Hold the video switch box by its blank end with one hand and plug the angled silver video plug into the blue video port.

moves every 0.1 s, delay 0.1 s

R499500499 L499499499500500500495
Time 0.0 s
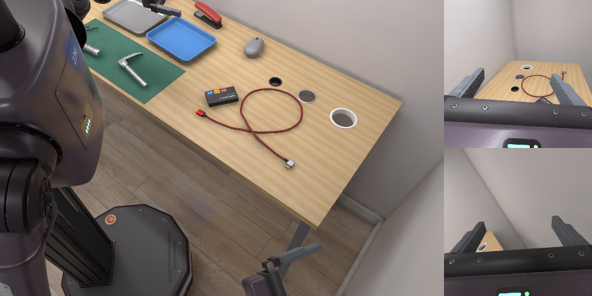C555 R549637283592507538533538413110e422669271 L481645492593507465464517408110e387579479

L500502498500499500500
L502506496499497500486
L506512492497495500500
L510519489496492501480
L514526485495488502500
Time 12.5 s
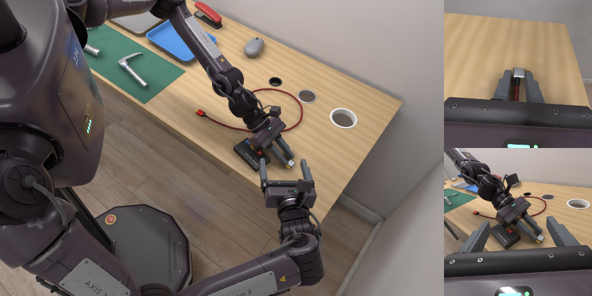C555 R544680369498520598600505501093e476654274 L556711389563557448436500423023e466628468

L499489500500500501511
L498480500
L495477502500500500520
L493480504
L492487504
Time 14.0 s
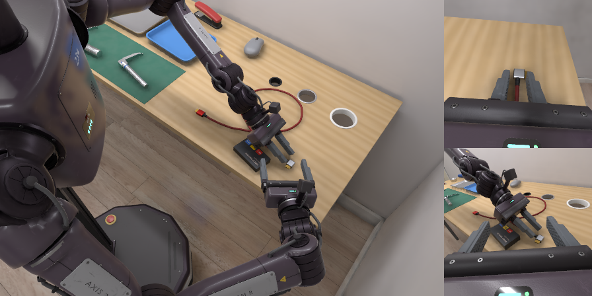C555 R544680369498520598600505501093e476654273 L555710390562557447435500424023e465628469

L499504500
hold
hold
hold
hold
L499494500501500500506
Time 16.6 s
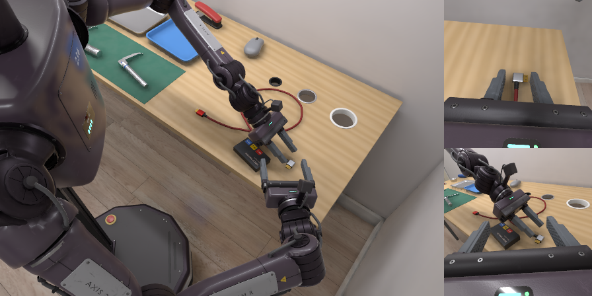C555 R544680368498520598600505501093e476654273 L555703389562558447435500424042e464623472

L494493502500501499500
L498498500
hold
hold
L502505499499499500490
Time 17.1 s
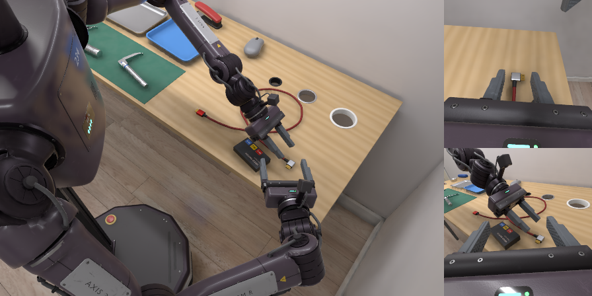C555 R544680369498520598600505501093e476654273 L553701390562558446434501425042e463622473

L505511499499499500480
L504515499
L503517500
L501515500
L499511500
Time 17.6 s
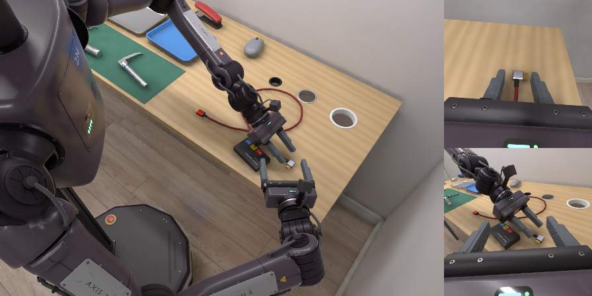C555 R544680368498520598600505501093e476654273 L555709389562557446435500424042e465627470

L498508499
L499504500
L500501501
L499500500
hold
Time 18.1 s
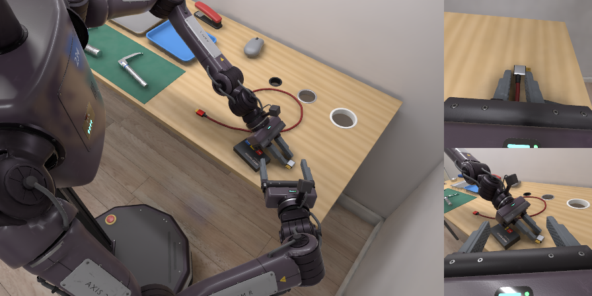C555 R544680368498520598600505501093e476654273 L555712390562557446435500424022e465628469

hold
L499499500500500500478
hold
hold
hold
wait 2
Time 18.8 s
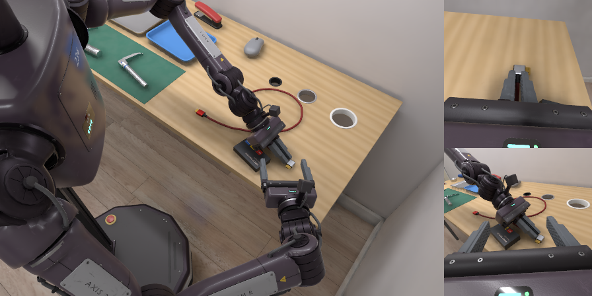C555 R544680368498520598600505501093e476654273 L555712389562557446435500424008e465628469

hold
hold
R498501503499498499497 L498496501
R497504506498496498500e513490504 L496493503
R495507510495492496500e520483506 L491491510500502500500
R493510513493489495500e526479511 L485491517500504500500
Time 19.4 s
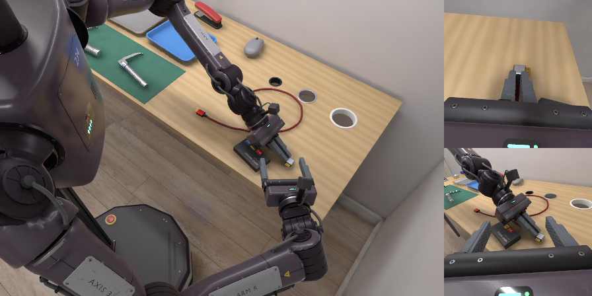C555 R543682371492524597600502508090e480651275 L553709391561557446434500425008e463626471

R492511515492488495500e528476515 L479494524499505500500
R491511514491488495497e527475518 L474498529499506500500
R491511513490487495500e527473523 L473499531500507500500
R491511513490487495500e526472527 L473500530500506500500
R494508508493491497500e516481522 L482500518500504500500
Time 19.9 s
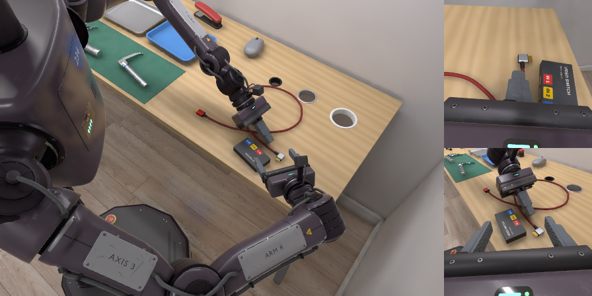C555 R539689379472541587595496532087e494637284 L540708407555557439426500432000e451620481

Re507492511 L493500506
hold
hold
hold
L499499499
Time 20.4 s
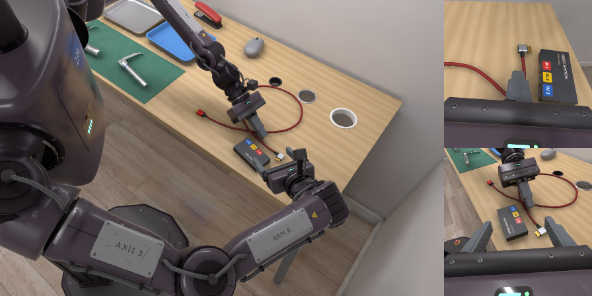C555 R539690380470544585594497535087e496636286 L539708409554557438425500434000e450620482

hold
hold
hold
L501498496500499500519
L504497493501498500500
L508496487502497501500
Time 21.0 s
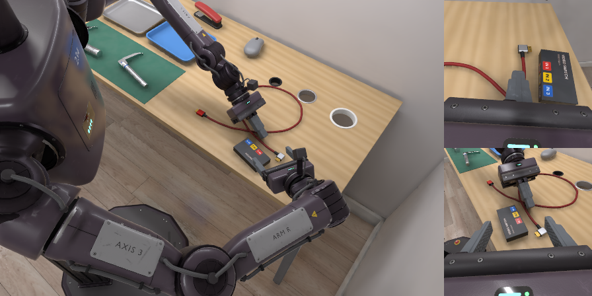C555 R539690380470544585594497535087e496636286 L539708408555557439426500433000e451620481

L511496482502496502500
L513498479502495502500
L514500479502494501500
L511502483502495501500
L507504488501497501500
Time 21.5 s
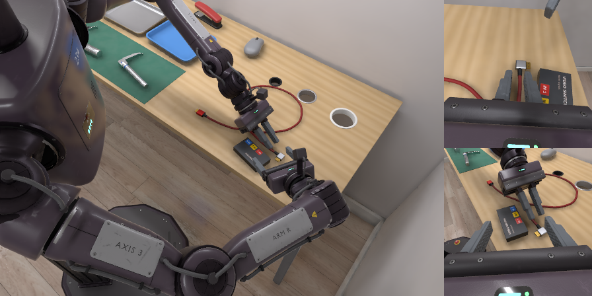C555 R539690380470544585594497535087e496636286 L546708398558561446432500427019e459623476

L503506494
L500508498
L499507500
L499504500
hold
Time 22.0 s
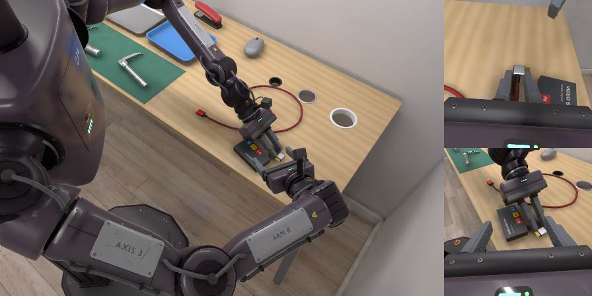C555 R539690380470544585594497535087e496636286 L548712396559562447433500425019e460625474

hold
hold
L499499499500500500481
hold
hold
hold
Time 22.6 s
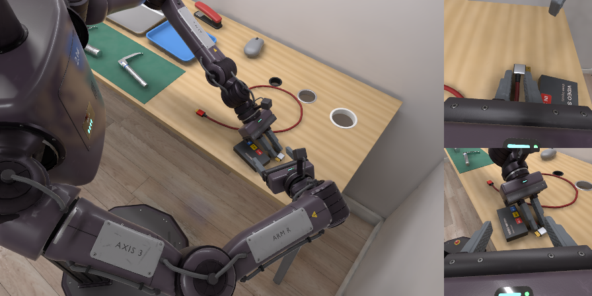C555 R539690380470544585594497535087e496636286 L548712396559562447433500425009e460625474

hold
hold
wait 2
R496503502498497499497 L498496501
R494507506495493498495e511484520 L496493503
R491511510492490497500e515478528 L492491509500502500500
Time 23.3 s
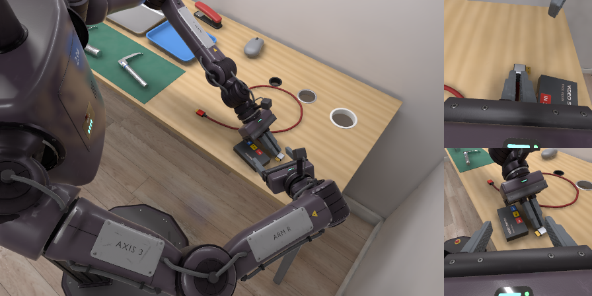C555 R538691381468546583592497538087e498633289 L548711396559562447433500425007e459624475

R490514511490488496500e514476537 L487491517500504500500
R489515511490487495497e511477544 L482494524500506499500
R490515510490487495495e507479547 L478498527500507500500
R492516508491490496500e502486543 L478500526500507500500
R495516505494493497500e498494534 L479501523500506500500
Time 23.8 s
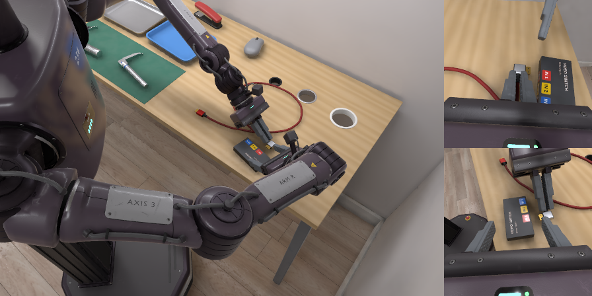C555 R534700387454562564581499559077e503622310 L539708408554562442427500432007e450619482

R497514501497496498500e497500521 L483502513500505500500
R497511498e497504511 L486504504
R498511498e497505507 L491503499500501500500
R498512499e497505507 L495502498
R497510499e497505506 L498501498
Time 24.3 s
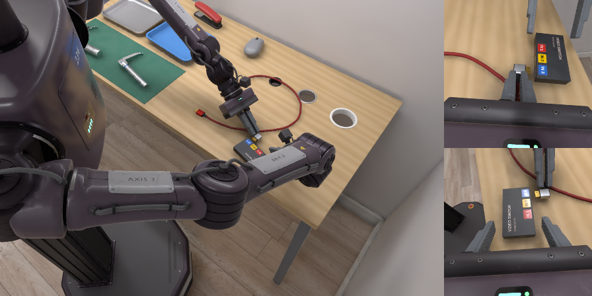C555 R533708388453565559578500563077e502623315 L532710413550561439423500437007e446618484

R498505499e498504504
R498502499e499503504
hold
hold
hold
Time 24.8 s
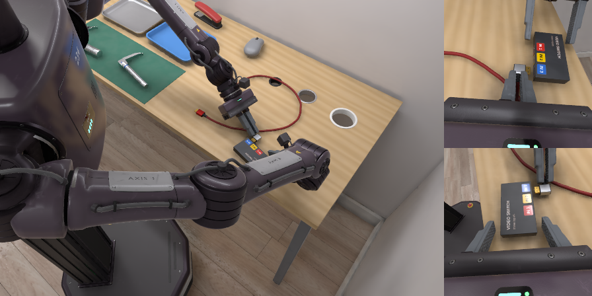C555 R533710388453566559578500563077e502624316 L532710413550561439423500437007e446618484

hold
hold
R498498497
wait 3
R497499500500500500492 L499499499
R497499501500500500470
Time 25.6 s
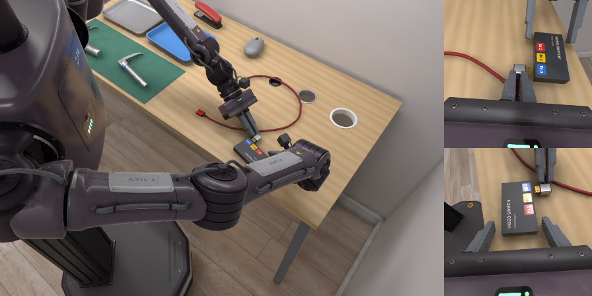C555 R533710388453566559578500563077e502624315 L532710413550561439423500437007e446618484

hold
hold
hold
hold
hold
L497498497501501500500
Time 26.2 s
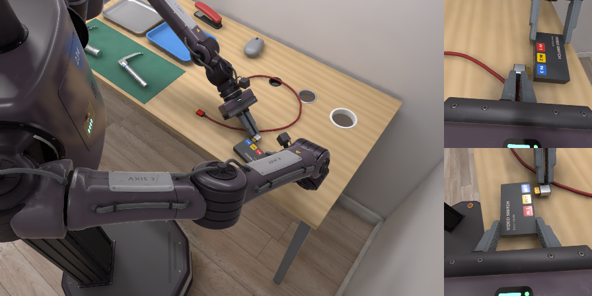C555 R533710388453566559578500563058e502624315 L532710413550561439423500437007e446618484

L495498496
L495499496
L495499496
R499499499e500499502 L495499495500502500500
R500499500 L494499493500503500500
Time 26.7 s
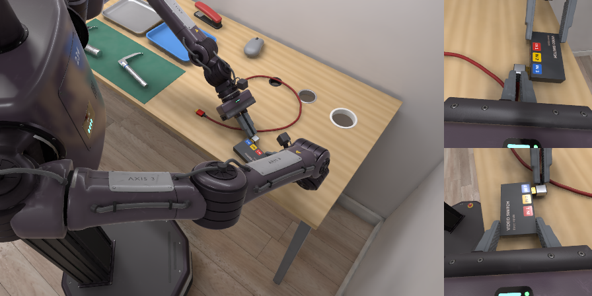C555 R533710388452565559577500563058e502623315 L530710412549562439422501438007e445618484

R501499501 L493499492500503501500
R502499502500502500500 L492499492499504501500
L492500492
R502499502
R500499501e501500493 L496500495499500501500
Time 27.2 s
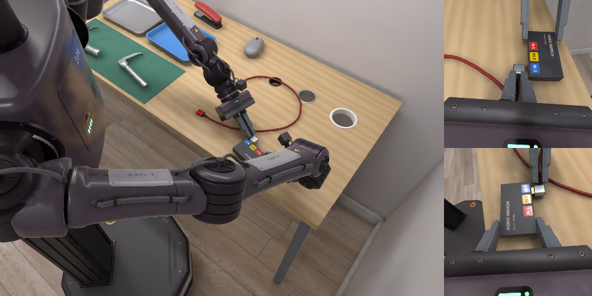C555 R533710388450565557576501565058e502623317 L529710411549562438421502439007e445617484

R499499500e502499489 L499500498499498501500
L500500499
hold
hold
hold
